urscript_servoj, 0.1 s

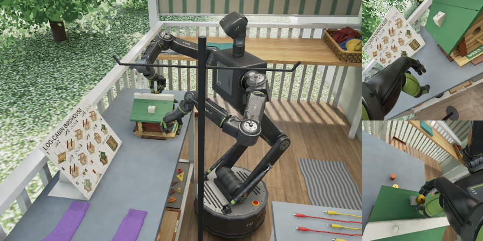R joints 114 23 -114 82 127 -115 -160, 432 -175 200, 0 1 -100, -83 -56 0, 31, tips 15 24 124, 23 69 125, 7 70 125, -10 40 66, -21 39 59. L joints 69 50 -64 121 61 -75 33, 463 133 131, 3 3 -100, -84 54 -1, 37, tips 15 -21 124, 24 -73 125, 7 -73 125, -10 -40 66, -21 -39 60. Torso joints 386. Base. Camera 881 1273 942, -32 -79 -53, -92 39 -3
servoj([1.9966, 0.3952, -1.9944, 1.4348, 2.2122, -2.0038, -2.7961]) # right
rq_move(173) # right
set_thumb([0.015, 0.024, 0.124]) # right
set_index([0.023, 0.069, 0.125]) # right
set_middle([0.007, 0.070, 0.125]) # right
set_ring([-0.010, 0.040, 0.066]) # right
set_little([-0.021, 0.039, 0.059]) # right
servoj([1.1999, 0.8686, -1.1142, 2.1085, 1.0601, -1.3028, 0.5817]) # left
rq_move(156) # left
set_thumb([0.015, -0.021, 0.124]) # left
set_index([0.024, -0.073, 0.125]) # left
set_middle([0.007, -0.073, 0.125]) # left
set_ring([-0.010, -0.040, 0.066]) # left
set_little([-0.021, -0.039, 0.060]) # left
set_torso([0.386])
set_base([0.000, 0.000, 0.0000])

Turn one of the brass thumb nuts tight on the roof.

servoj([1.9973, 0.3955, -1.9944, 1.4353, 2.2131, -2.0031, -2.7924]) # right
rq_move(185) # right
set_thumb([0.015, 0.028, 0.125]) # right
set_index([0.023, 0.065, 0.126]) # right
set_middle([0.007, 0.066, 0.126]) # right
servoj([1.1999, 0.8692, -1.1138, 2.1094, 1.0602, -1.3028, 0.5819]) # left
rq_move(157) # left
set_ring([-0.010, -0.040, 0.065]) # left
set_base([0.000, 0.000, 0.0002])
